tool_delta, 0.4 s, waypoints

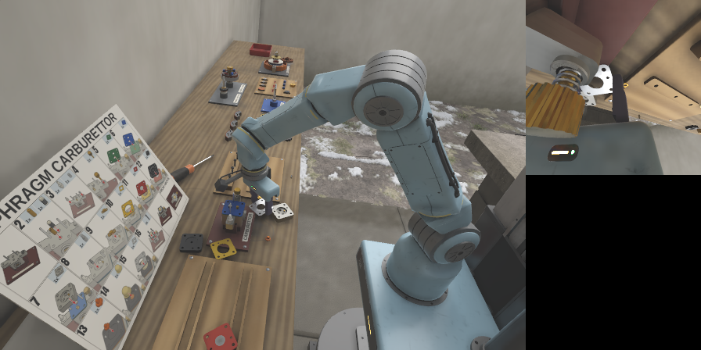R 27 558 626, 11 99 2, -62 5 79, 50. Camera 579, 5 60 80, 100 -8 0

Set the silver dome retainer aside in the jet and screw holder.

R500499496500500500497
